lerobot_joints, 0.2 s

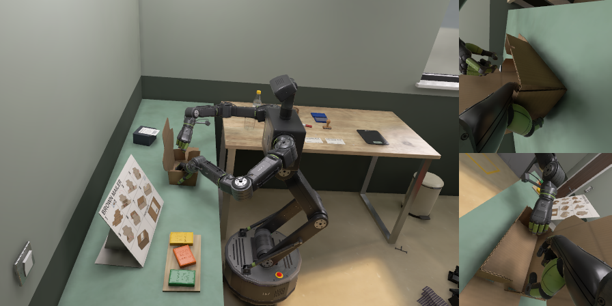R joints 76 32 -68 85 91 -66 -40, 549 -63 102, 18 0 -98, 10 99 2, 21, tips 16 21 106, 17 72 108, 6 43 74, -10 40 66, -21 39 60. L joints 69 45 -79 98 74 -42 -50, 560 120 25, 56 6 -83, -1 100 6, 11, tips 14 -30 124, 21 -55 125, 5 -57 125, -13 -55 121, -27 -54 109. Torso joints 402. Base. Camera 458 1695 1130, -8 -86 -50, -100 4 9
{"right_j1.pos": 75.6, "right_j2.pos": 32.1, "right_j3.pos": -68.2, "right_j4.pos": 84.9, "right_j5.pos": 91.4, "right_j6.pos": -66.1, "right_j7.pos": -40.5, "right_grip.pos": 22, "right_thumb_x.pos": 16.2, "right_thumb_y.pos": 21.3, "right_thumb_z.pos": 106.4, "right_index_x.pos": 17.0, "right_index_y.pos": 72.1, "right_index_z.pos": 107.9, "right_middle_x.pos": 6.3, "right_middle_y.pos": 43.4, "right_middle_z.pos": 73.8, "right_ring_x.pos": -10.3, "right_ring_y.pos": 40.3, "right_ring_z.pos": 65.8, "right_little_x.pos": -21.4, "right_little_y.pos": 39.4, "right_little_z.pos": 59.6, "left_j1.pos": 68.7, "left_j2.pos": 45.1, "left_j3.pos": -78.6, "left_j4.pos": 98.0, "left_j5.pos": 73.7, "left_j6.pos": -42.3, "left_j7.pos": -50.3, "left_grip.pos": 11, "left_thumb_x.pos": 14.3, "left_thumb_y.pos": -30.2, "left_thumb_z.pos": 123.9, "left_index_x.pos": 20.9, "left_index_y.pos": -54.8, "left_index_z.pos": 124.7, "left_middle_x.pos": 4.5, "left_middle_y.pos": -57.5, "left_middle_z.pos": 125.1, "left_ring_x.pos": -12.7, "left_ring_y.pos": -54.6, "left_ring_z.pos": 121.5, "left_little_x.pos": -27.5, "left_little_y.pos": -53.6, "left_little_z.pos": 109.3, "t1.pos": 401.5, "forward.pos": 0.0, "left.pos": 0.0, "turn_left.pos": 0.0}

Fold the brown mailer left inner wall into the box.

{"right_j1.pos": 75.5, "right_j2.pos": 32.1, "right_j3.pos": -68.2, "right_j4.pos": 84.9, "right_j5.pos": 91.4, "right_j6.pos": -66.1, "right_j7.pos": -40.5, "right_grip.pos": 22, "right_thumb_x.pos": 16.2, "right_thumb_y.pos": 21.2, "right_thumb_z.pos": 106.4, "right_index_x.pos": 16.8, "right_index_y.pos": 71.7, "right_index_z.pos": 108.3, "right_middle_x.pos": 6.3, "right_middle_y.pos": 43.3, "right_middle_z.pos": 73.8, "right_ring_x.pos": -10.3, "right_ring_y.pos": 40.2, "right_ring_z.pos": 65.7, "right_little_x.pos": -21.1, "right_little_y.pos": 39.5, "right_little_z.pos": 59.7, "left_j1.pos": 68.7, "left_j2.pos": 45.1, "left_j3.pos": -78.6, "left_j4.pos": 98.1, "left_j5.pos": 73.6, "left_j6.pos": -42.3, "left_j7.pos": -50.2, "left_grip.pos": 9, "left_thumb_x.pos": 15.4, "left_thumb_y.pos": -32.4, "left_thumb_z.pos": 123.8, "left_index_x.pos": 20.9, "left_index_y.pos": -55.7, "left_index_z.pos": 124.6, "left_middle_x.pos": 4.5, "left_middle_y.pos": -57.6, "left_middle_z.pos": 125.1, "left_ring_x.pos": -12.7, "left_ring_y.pos": -56.6, "left_ring_z.pos": 121.4, "left_little_x.pos": -27.5, "left_little_y.pos": -58.6, "left_little_z.pos": 109.3, "t1.pos": 401.6, "forward.pos": 0.0, "left.pos": 0.1, "turn_left.pos": 0.0}
